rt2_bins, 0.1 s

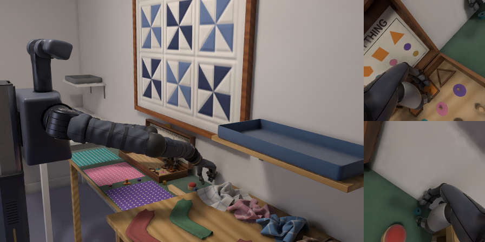R 726 -209 43, 14 0 -99, 99 2 14, 27, tips 15 26 125, 23 68 125, 6 68 125, -10 40 66, -21 39 60. L 683 63 33, 0 0 -100, -97 23 0, 13, tips 16 -32 124, 24 -61 126, 7 -59 125, -10 -43 56, -22 -42 51. Base. Camera -215 -1473 705, 52 82 -23, 85 -53 1

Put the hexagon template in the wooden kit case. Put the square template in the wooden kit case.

0 128 128 128 128 128 128 184 128 128 128 128 128 128 128 128 128 128 128 128 128 128 128 123 127 138 128 128 128 178 127 131 128 128 125 128 128 123 128 128 129 130 128 129 130 128 128 128
